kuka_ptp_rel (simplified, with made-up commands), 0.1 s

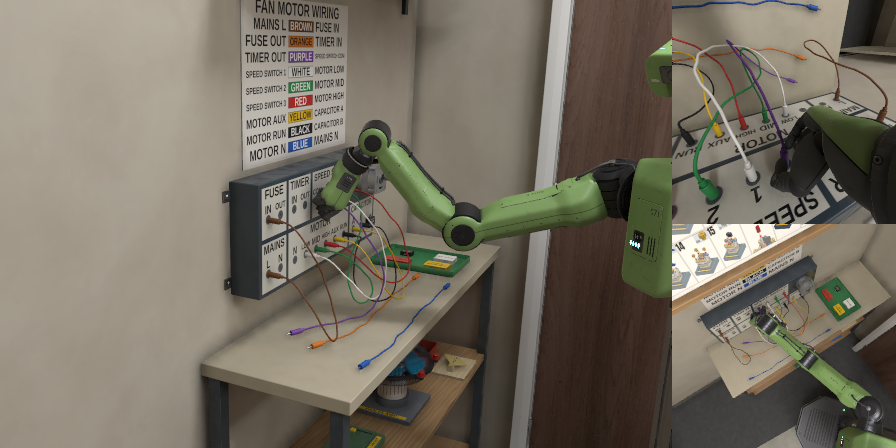R joints 64 26 75 -104 -110, 649 -488 276, 33 -85 -40, 38 51 -77, 9, tips 19 30 107, 18 63 108, 6 44 69, -10 41 61. Torso joints 665. Base. Camera 1000 1080 647, -23 -94 -25, -97 23 2

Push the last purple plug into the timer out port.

PTP_REL {A1 0.07, A2 -0.64, A3 1.79, A4 -2.07, A5 0.06}
GRIP(11.4)
SET_middle({middle_x 0.0, middle_y -0.1, middle_z 2.0})
